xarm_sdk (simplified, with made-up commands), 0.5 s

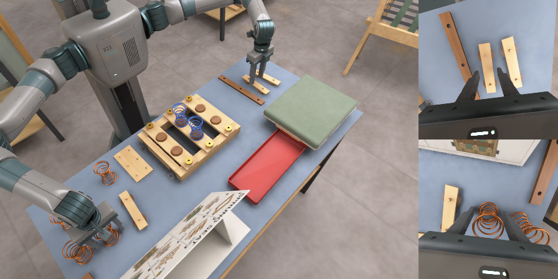R 669 -481 883, 0 0 -100, 0 -100 0, 78. L 546 439 910, 0 0 -100, 8 100 0, 50. Base. Camera 1087 -395 1771, -42 39 -82, 70 71 -2
right.set_servo_cartesian([669.0, -480.5, 882.9, -180.0, 0.1, 0.1])
right.set_gripper_position(516)
left.set_servo_cartesian([545.8, 439.1, 910.0, -180.0, 0.1, 175.5])
left.set_gripper_position(332)
base.move(0.0, 0.0, 0.0)

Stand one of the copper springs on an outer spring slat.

right.set_servo_cartesian([669.1, -480.1, 878.0, -180.0, 0.2, 0.1])
right.set_gripper_position(310)
left.set_servo_cartesian([545.7, 439.2, 910.0, -180.0, 0.2, 175.5])
